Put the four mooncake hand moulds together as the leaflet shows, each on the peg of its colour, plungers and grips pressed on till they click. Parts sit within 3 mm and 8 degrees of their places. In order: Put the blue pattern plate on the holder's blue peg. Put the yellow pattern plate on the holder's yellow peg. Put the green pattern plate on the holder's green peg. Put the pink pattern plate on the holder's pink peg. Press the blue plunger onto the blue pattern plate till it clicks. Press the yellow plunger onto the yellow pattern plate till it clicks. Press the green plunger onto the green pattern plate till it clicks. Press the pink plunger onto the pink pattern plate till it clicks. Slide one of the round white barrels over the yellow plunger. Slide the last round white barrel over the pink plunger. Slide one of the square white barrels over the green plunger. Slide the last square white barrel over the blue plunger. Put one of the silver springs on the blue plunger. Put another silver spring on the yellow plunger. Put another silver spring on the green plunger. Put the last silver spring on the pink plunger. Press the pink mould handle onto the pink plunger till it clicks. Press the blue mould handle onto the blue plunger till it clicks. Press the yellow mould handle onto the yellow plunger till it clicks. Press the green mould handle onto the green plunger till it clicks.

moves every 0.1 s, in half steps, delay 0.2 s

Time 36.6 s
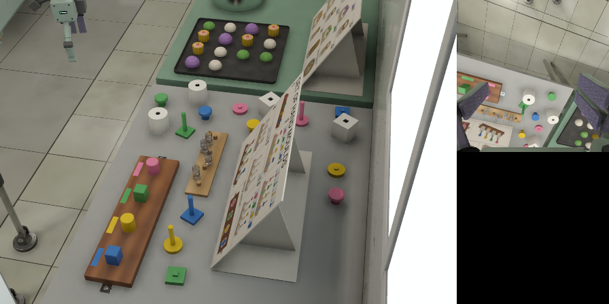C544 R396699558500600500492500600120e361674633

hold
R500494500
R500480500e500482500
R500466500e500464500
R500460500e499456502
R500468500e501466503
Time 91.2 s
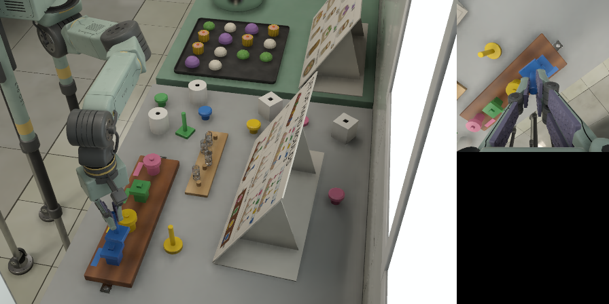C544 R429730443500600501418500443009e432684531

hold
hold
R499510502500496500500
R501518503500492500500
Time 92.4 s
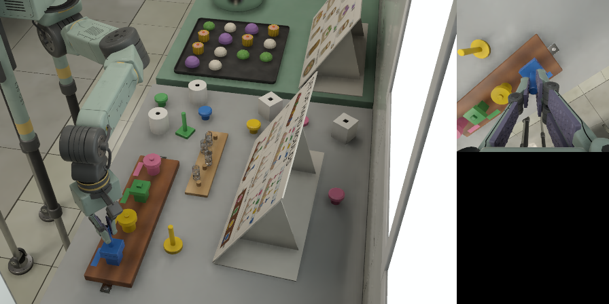C544 R427738441501600499422500438009e433687531

R500516500
R500508500
R500500500
R500494500
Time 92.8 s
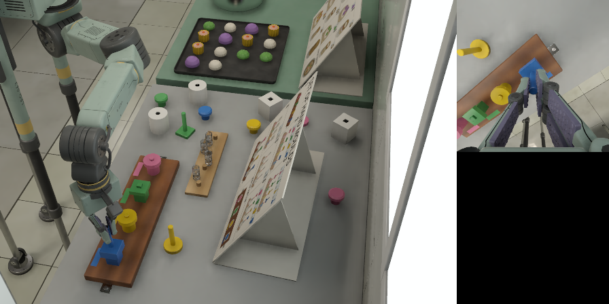C544 R427738441501600499422500438009e433687531

R500492500
hold
hold
hold
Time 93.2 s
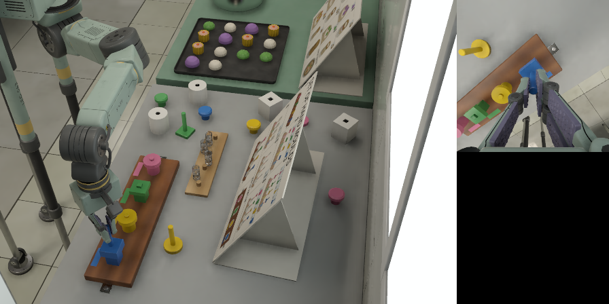C544 R427737441500600500422500438009e433686531

R500492500
R500484500
hold
hold
R500500500
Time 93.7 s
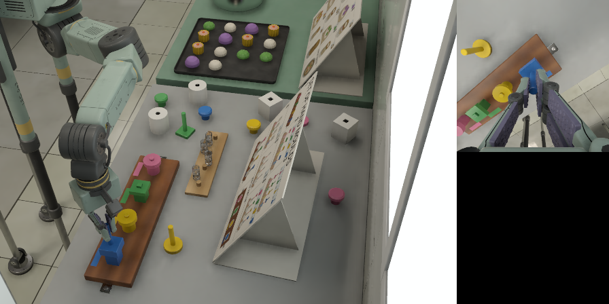C544 R427735441500600500422500438009e432686530

hold
R500498500498500499500
R499498502491500495500
R497496505486500489500
R495492509482498487500
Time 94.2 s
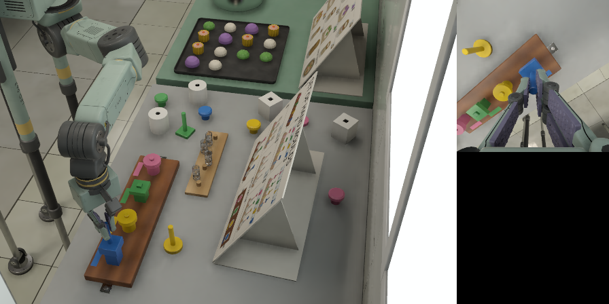C544 R427735441501600499422500438009e432685531

R495490509484498488500
R497492505491500492500
hold
R501500498
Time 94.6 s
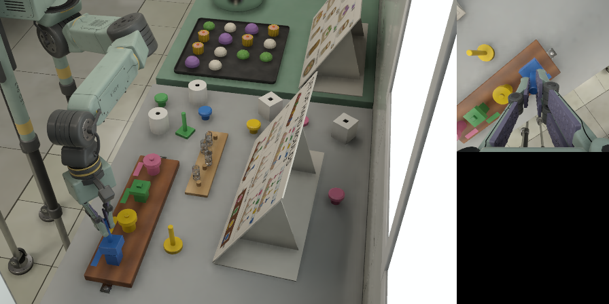C544 R426733442510599488422500437009e438681538

hold
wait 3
R503500499
hold
hold
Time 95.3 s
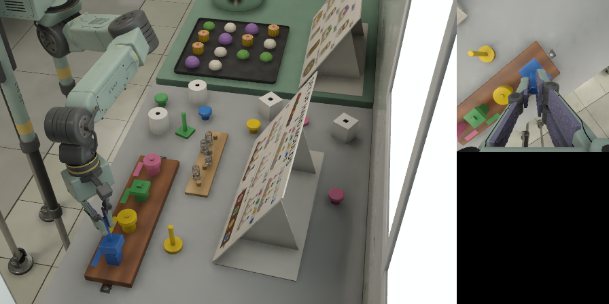C544 R426733442511599487422500438009e438680538

hold
R500508500
R499518502
R500520500
R500518500
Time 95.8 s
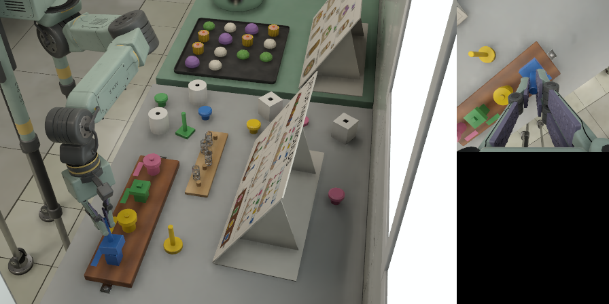C544 R426734442511599487422500438009e438680538

R499516502
R499524502
R500534500
R500542500
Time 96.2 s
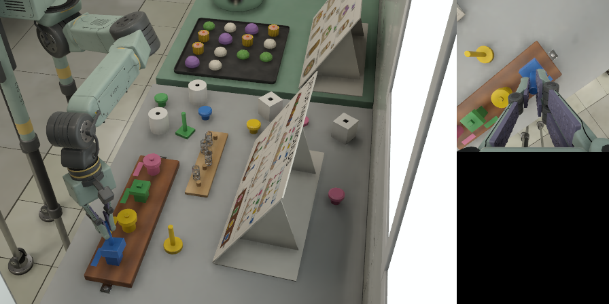C544 R426736442511598486422500437009e439681539

R500542500502500501500
hold
R500532500
R500520500
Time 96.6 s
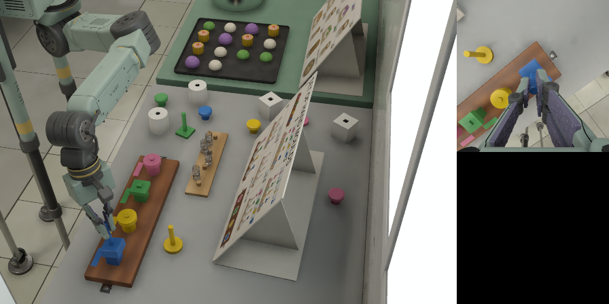C544 R426736442512598485422500437009e439682539

R500512500
R500506500
R500504500
hold
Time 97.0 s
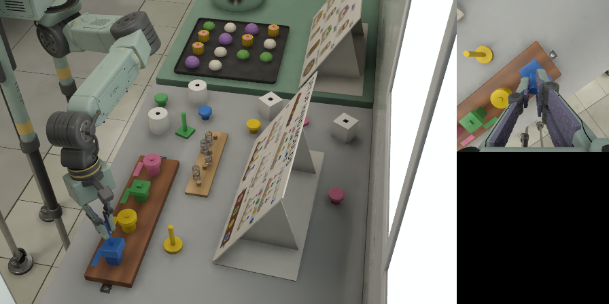C544 R426736442511598486422500437009e439681539

hold
R500510500
R500514500
R500516500
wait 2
R500506500
R501498498502500501500
R502494497506500506500
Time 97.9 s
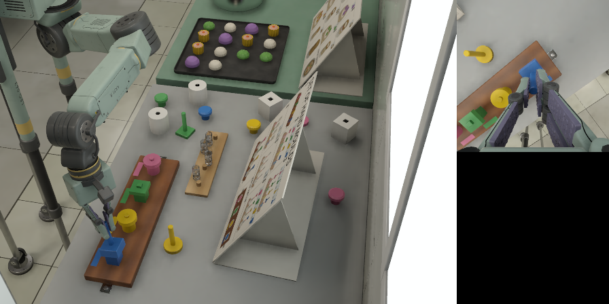C544 R426736442511598486422500437009e439681539

R504494493513498510500
R505498491516498512500
R503502490514498511500
R502502497508498507500
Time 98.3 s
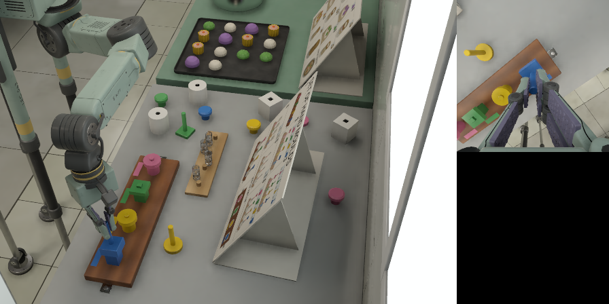C544 R427735441506600492423500437009e437683536

hold
R500498500500500500500
hold
hold
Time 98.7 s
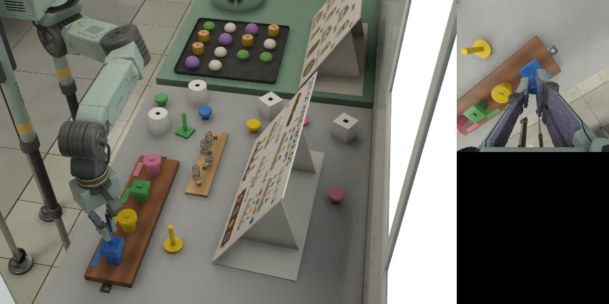C544 R427736441501600498423500436009e433685532

R500506500
R500512500
R500514500502500501500
R500512500
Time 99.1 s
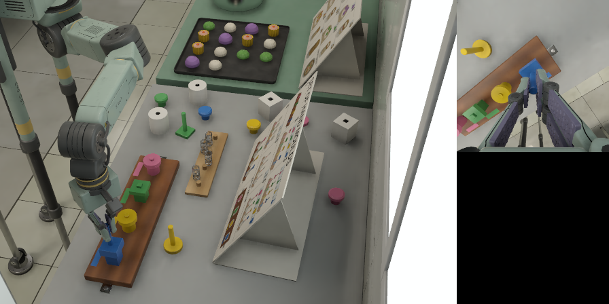C544 R427736440501600498423500436009e433685531

R500508500
hold
hold
R500504500500500500523
hold
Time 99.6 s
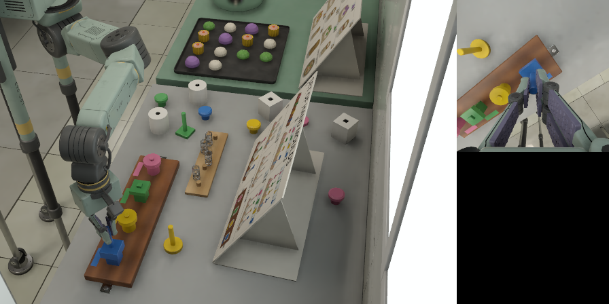C544 R427738440501600498423500436009e433686531

hold
hold
hold
hold
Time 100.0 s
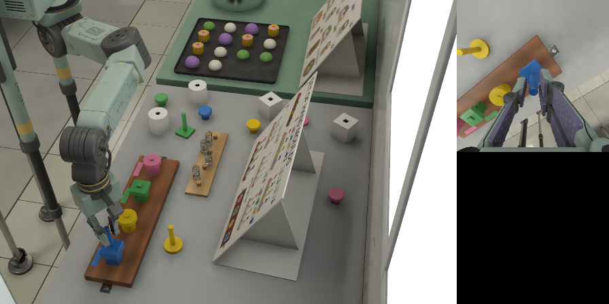C544 R427739440501600498423500436023e433687531

R500486500
R500460500
R508434502
R521418508500498500500
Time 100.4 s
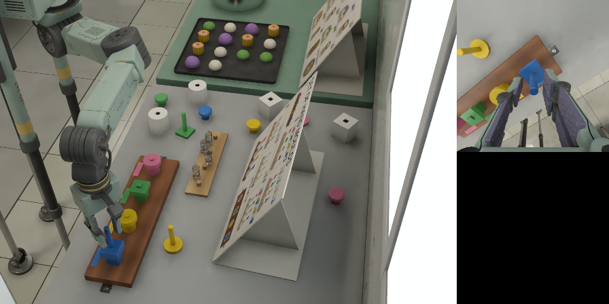C544 R427738440501600498423500436032e433686531

R543436517502496501500
R572484527
R588530532502498501500
R590552533502496501500
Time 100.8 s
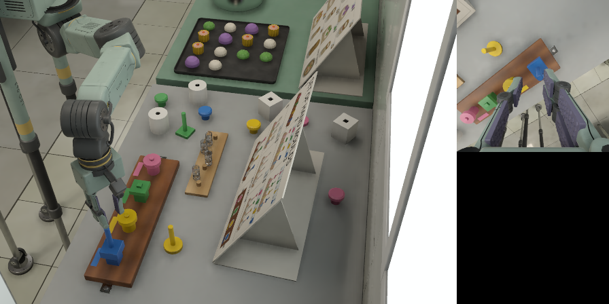C544 R432723442501600499424500435032e431681532

R581556533
R575554531500498500500
R555548522500498500500
R532542513
